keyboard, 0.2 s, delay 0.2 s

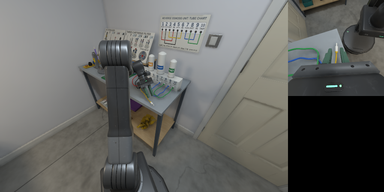R 45 443 565, 38 78 -50, -80 0 -60, 26. Camera 512, 0 62 78, 100 0 0

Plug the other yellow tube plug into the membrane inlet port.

> d4 f18 s5 e1
